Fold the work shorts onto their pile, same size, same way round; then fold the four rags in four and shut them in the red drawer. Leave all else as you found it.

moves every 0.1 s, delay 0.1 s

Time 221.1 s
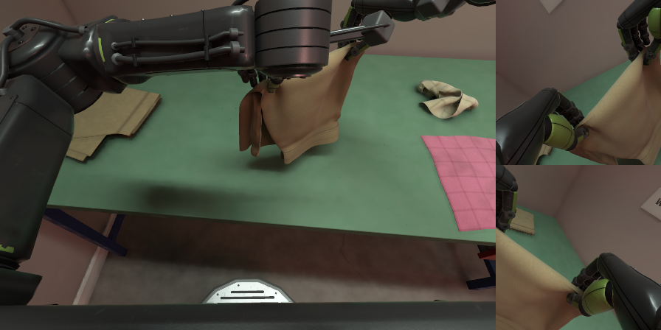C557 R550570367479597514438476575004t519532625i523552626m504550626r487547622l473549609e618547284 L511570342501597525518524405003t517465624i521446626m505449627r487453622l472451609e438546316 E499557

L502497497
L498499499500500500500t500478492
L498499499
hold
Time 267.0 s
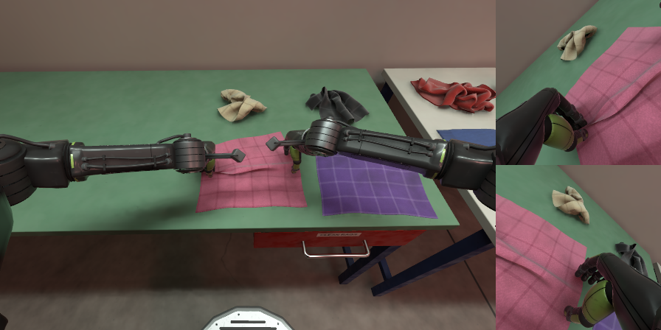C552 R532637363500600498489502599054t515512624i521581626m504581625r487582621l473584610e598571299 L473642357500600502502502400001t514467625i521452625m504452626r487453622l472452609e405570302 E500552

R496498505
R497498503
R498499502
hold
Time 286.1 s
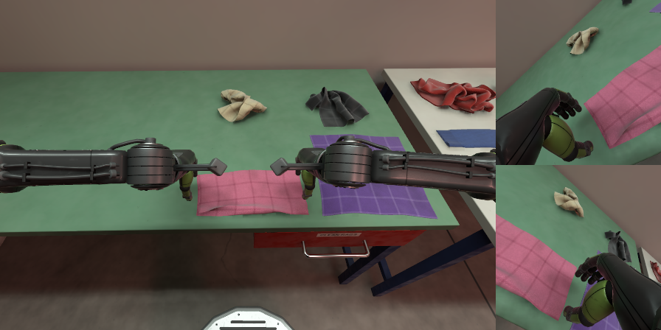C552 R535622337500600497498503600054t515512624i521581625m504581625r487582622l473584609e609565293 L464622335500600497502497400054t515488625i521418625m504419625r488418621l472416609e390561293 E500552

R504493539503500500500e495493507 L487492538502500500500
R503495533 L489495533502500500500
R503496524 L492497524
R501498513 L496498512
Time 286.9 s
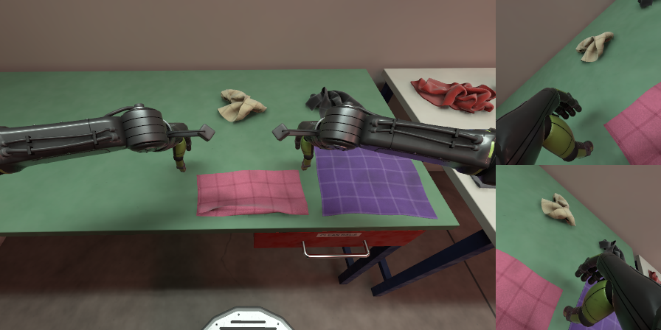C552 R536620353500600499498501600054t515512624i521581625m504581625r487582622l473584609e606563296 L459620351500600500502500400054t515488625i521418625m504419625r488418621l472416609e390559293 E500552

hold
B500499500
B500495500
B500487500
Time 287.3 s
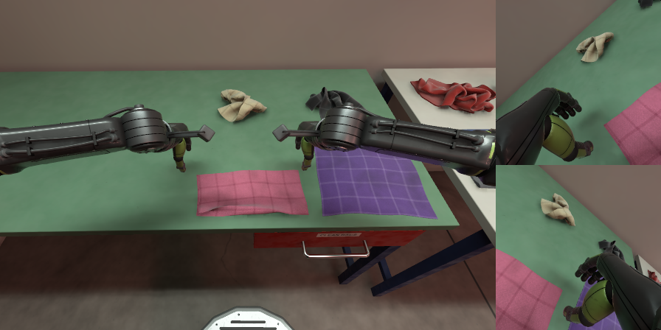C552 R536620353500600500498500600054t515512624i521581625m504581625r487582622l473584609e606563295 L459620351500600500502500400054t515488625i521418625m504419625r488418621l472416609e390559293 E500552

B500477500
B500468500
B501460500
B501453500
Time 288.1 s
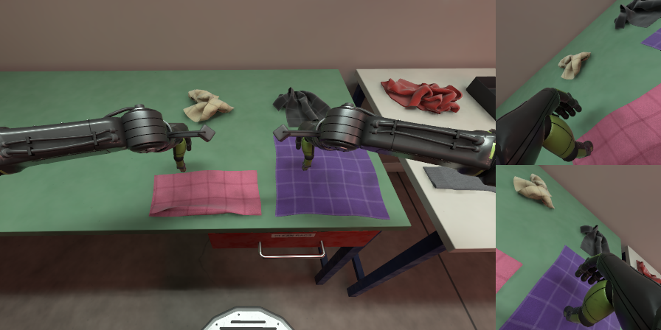C552 R537620353500600500498500600054t515512624i521581625m504581625r487582622l473584609e607563295 L459620351500600500502500400054t515488625i521418625m504419625r488418621l472416609e390559293 E500552

B501437501
B501439501
B501442500
B501445500
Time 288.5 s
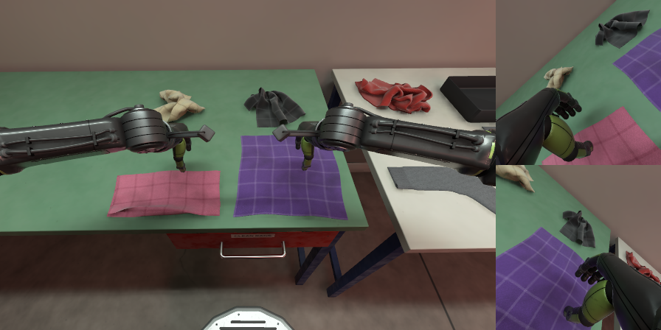C552 R536620353500600500498500600054t515512624i521581625m504581625r487582622l473584609e602563295 L458620351500600500502500400054t515488625i521418625m504419625r488418621l472416609e386559293 E500552

B501450500
B501457500
B501465500
B500474500
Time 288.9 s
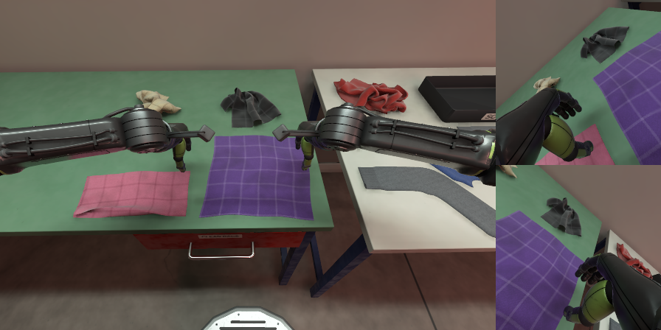C552 R536620353500600500498500600054t515512624i521581625m504581625r487582622l473584609e605563295 L458620351500600500502500400054t515488625i521418625m504419625r488418621l472416609e388559293 E500552

B500483500
B500493500
hold
hold
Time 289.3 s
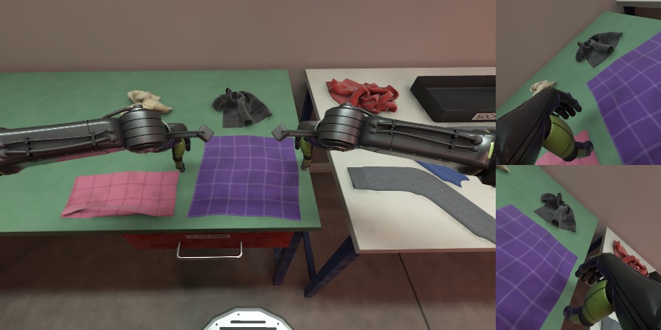C552 R536620353500600500498500600054t515512624i521581625m504581625r487582622l473584609e605563296 L458620351500600500502500400054t515488625i521418625m504419625r488418621l472416609e389559293 E500552

hold
hold
hold
hold
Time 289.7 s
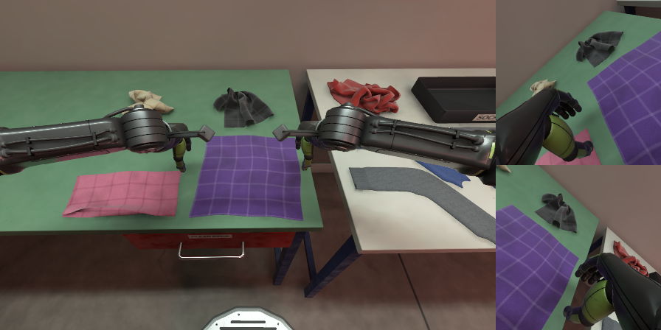C552 R536620353500600500498500600054t515512624i521581625m504581625r487582622l473584609e606563295 L459620351500600500502500400054t515488625i521418625m504419625r488418621l472416609e390559293 E500552

hold
hold
R498501500 L504501501
R496503502 L510503504500501500500
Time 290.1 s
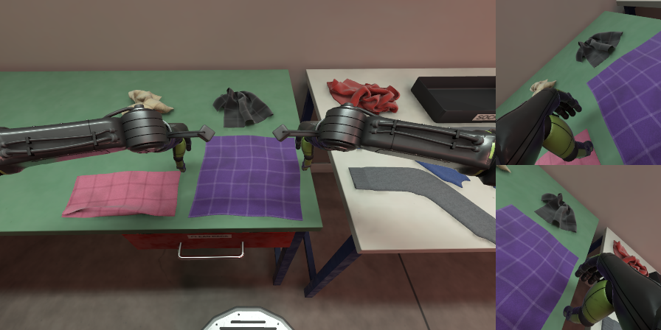C552 R536620353500600500498500600054t515512624i521581625m504581625r487582622l473584609e606563295 L459620351500600500502500400054t515488625i521418625m504419625r488418621l472416609e390559293 E500552

R495507503500501500500 L515506507
R494509503 L517509509500501500500
R494511503499501500500 L518511509500502500500
R494511503499502500500 L516511508
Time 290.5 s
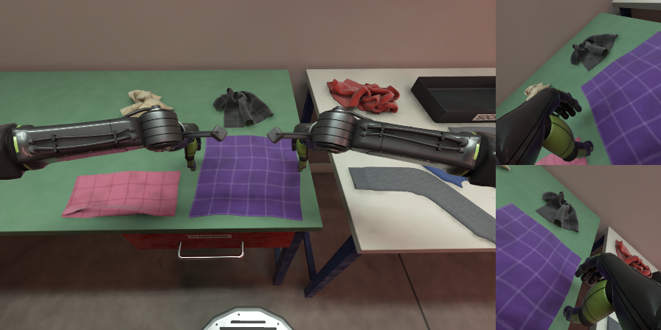C552 R534624354500600499499501600054t515512624i521581625m504581625r487582622l473584609e603565297 L465624355500600500500500400054t515488625i521418625m504419625r488418621l472416609e395561297 E500552

R494512503 L513512506501502500500
R496513502500501500500 L511513505501502500500
R497514501500501501500 L509513504500502500500
R497514501500501501500 L508514502
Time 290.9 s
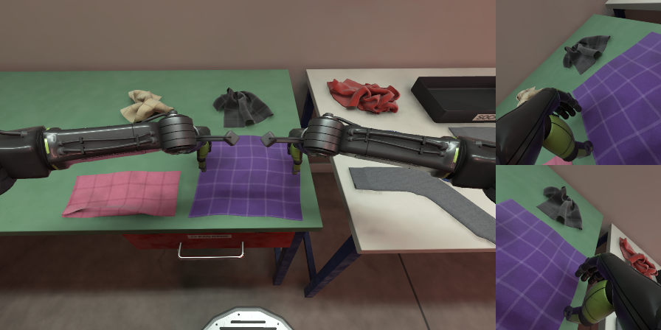C552 R532630356500600498501502600054t515512624i521581625m504581625r487582622l473584609e600568299 L471630358500600500497500400054t515488625i521418625m504419625r488418621l472416609e401565301 E500552

R498515501500501500500 L505515501501502500500e507506503
R499515500500501500500 L502515501
R499517499500501500500 L500516500
R499517499e496506501 L500517499
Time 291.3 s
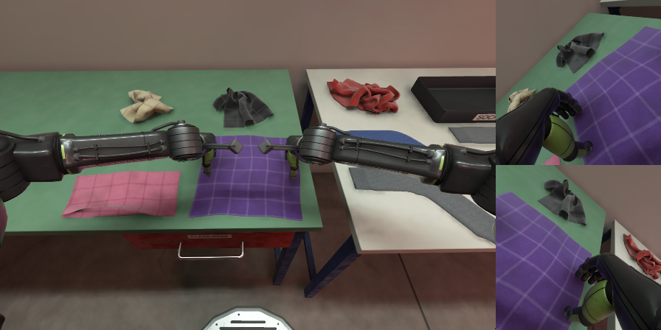C552 R531637356500600498503502600054t515512624i521581625m504581625r487582622l473584609e598572299 L473637359500600500495500400054t515488625i521418625m504419625r488418621l472416609e403568302 E500552

R500514499 L500514499
R501509499 L500509499
R500505498 L500504499
hold
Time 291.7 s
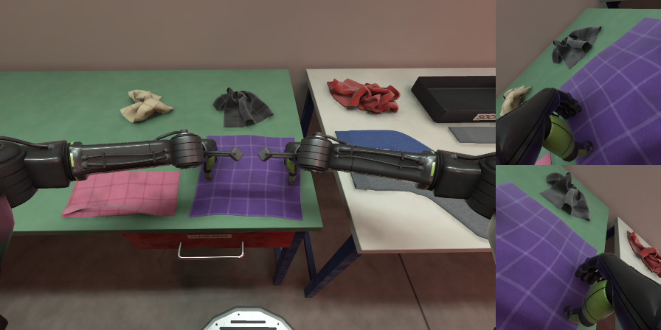C552 R531642356500600498503502600054t515512624i521581625m504581625r487582622l473584609e597574299 L473642359500600500495500400055t515488625i521418625m504419625r488418621l472416609e405571302 E500552

hold
Rt500506500i500495500m500495500r500495500l500495500 Lt501495500i500505500m500505500r500505500l500506500
hold
Ri500495500r500495500l500495500 Li500505500m500505500
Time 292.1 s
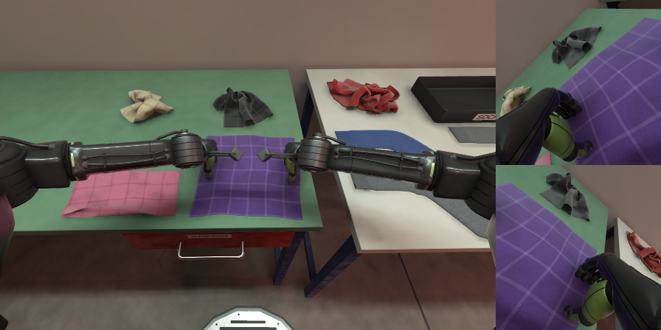C552 R531642357500600499503501600050t515514625i521579625m504579625r487580622l473581609e597575299 L473642359500600500495500400051t515487625i521421625m504421625r488420621l472419609e405571302 E500552

Rt500504500i500495500m500495500r500495500l500495500 Lt500495500i500505500m500505500r500505500l500505500
Rt500504500r500495500l500495500 Li500505500m500505500l501506500
Rt500504500i500496500m500495500r500495500l500495500 Lt500496500i500505500m500505500r500505500
Rt500505500i500496500m500496500r500495500l500495500 Lt500495500i500505500m500505500r500505500l500505500
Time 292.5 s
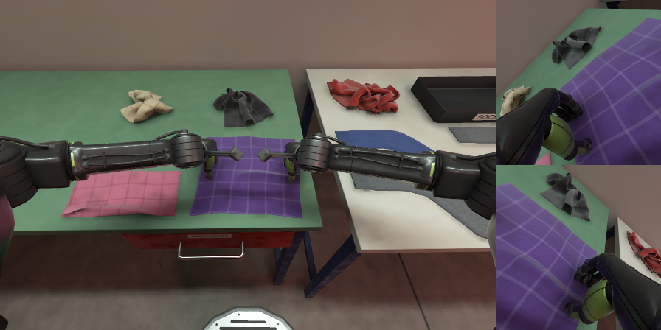C552 R531642356500600498503502600040t515518625i521574625m504574625r487573622l473575609e597575299 L473642359500600500495500400042t515483625i521427626m504427625r488426621l472426609e405571302 E500552

Ri500496500m500496500r500495500l500495500 Lt500495500i500505500m500505500l500505500
Rt500505499i500496500m500496500r500495500l500495500 Lt500495500i500506500m500505500r500504500l500505500
Rt500505499i500496500m500496500r500495500l500495500 Lt501494500i500506500m500505500r499504500l500505500
Rt500505500i500496500m500496500r500495500l500495500 Lt501494500i500506500m500505500r499504500l500505500
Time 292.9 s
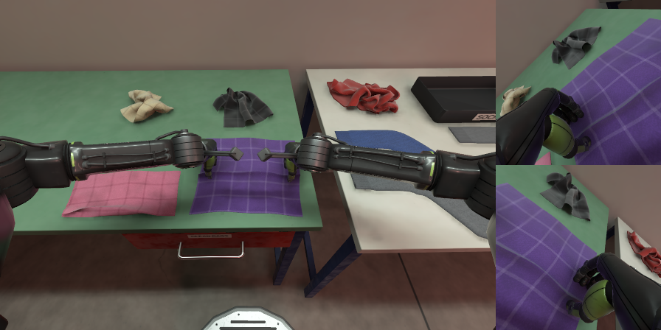C552 R531643356500600498503502600031t515523624i521569625m504569625r487567622l473569609e597575299 L473642359500600500495500400032t514480625i521433626m504433625r488431621l472432609e405571302 E500552

Ri500496500m500496500r500495500l500495500 Lt501494500i500506500m500505500r500504500l500505500
Rt500503500i500496500m500496500r500495500l500495500 Lt500494500i500506500m500505500r500504500l500505500
Rt500505500i500496500m500496500r500495500l500495500 Lt500494500i500506500m500505500r500504500l500505500
Rt500505500i500496500m500496500r500495500l500495500 Lt500494500i500506500m500505500r500504500l500505500
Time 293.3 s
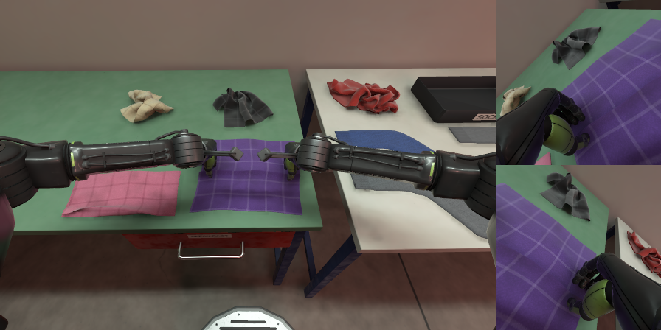C552 R531643356500600498503502600023t515526624i521564625m504564625r487561622l472562609e597575299 L473642359500600500495500400019t515474625i521440626m504439625r487436621l472438609e405571302 E500552

Rt500505500i500496500m500496500r500495500l500495500 Lt500494500i500507500m500505500r500504500l500505500
Rt500505500i500496500m500496500r500494500l500495500 Lt500493500i500507500m500505500r500505500l500505500
Rt500505500i500495500m500496500r500494500l500495500 Lt500493500i500507499m500505500r500505500l500505500
Rt500505500i500495500m500496500r500494500l500495500 Lt500492499i500508498m500505500r500505500l500505500
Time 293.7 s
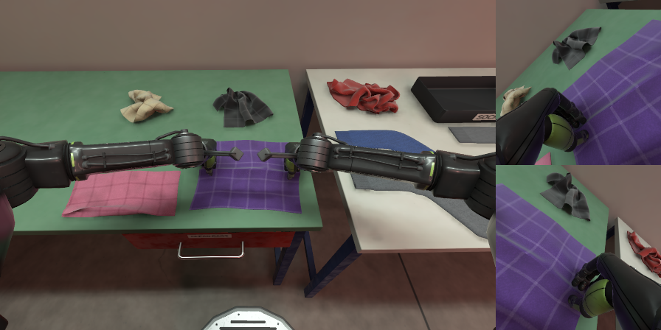C552 R531642356500600498503502600013t515532624i521559625m504559625r487555622l472556609e597575299 L473642359500600501495501400008t515468625i521446626m504445625r487441621l472444609e405571302 E500552

Rt500506500i500495500m500496500r500494500l500495500 Lt500491499m500506500r500505500l501505500
Rt500506500i500495500m500496500r500495500l501495500 Lt500495499m500506500r500505500l501505500
Rt500506500i500495500m500496500 Lt500494498i499503499m500501499r500508500
Rt500507499i500495499m500496500 Lt501489497i499506498m500502499
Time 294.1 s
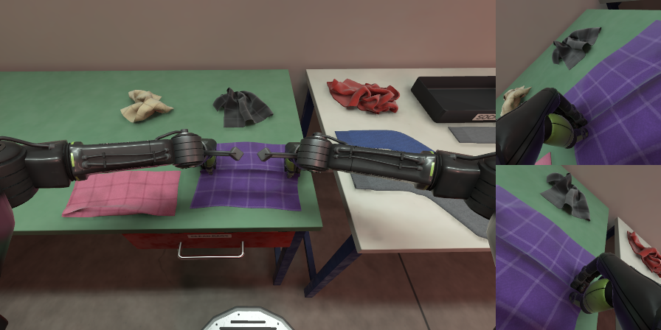C552 R531642357500600498503502600003t515536625i521554626m504555625r487548622l472550609e597575299 L473642359500600501495501400000t515466626i521450625m504451626r487447622l473450609e405571302 E500552

Rt500508499i500494499m500495500l500499500 Lt501486496i499507497m500502498
Rt500503499m500495500 Lt501486496
Rm500494500
Rt500507498i500496499m500498499 L499501499
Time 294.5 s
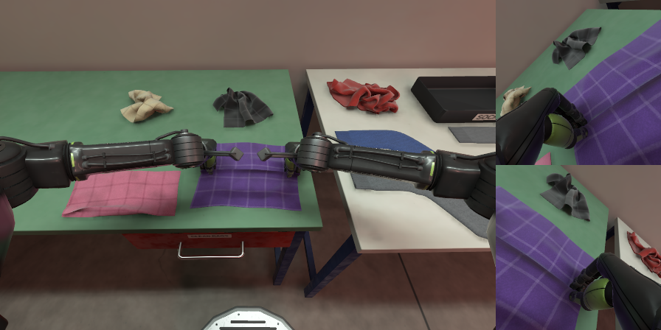C552 R531642357500600498503502600000t515536626i521551626m504551626r487547622l472549609e597575299 L473642359500600501495501400000t515464625i521450626m503450625r487453621l473451609e405571302 E500552

Rt501513497i499495498m500498498
Rt501516496i499494498
hold
hold
Rm500496498
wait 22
Rt502518494i499491497m501495498 Lt501483494i499510496m501504498
Rt502520493i499490496 Lt502482494i499511496
Lt502481494
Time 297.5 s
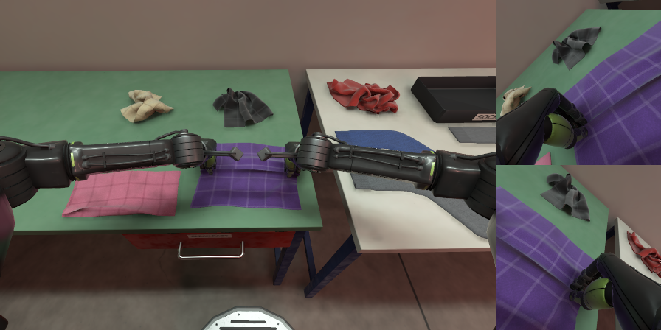C552 R531642357500600498503502600000t515538626i521551626m504552626r487547622l472549609e597575299 L473642359500600501495501400000t515464625i521450626m504450625r487453621l473451609e405571302 E500552

hold
hold
R501496500 L500496499
R501490500 L500491499
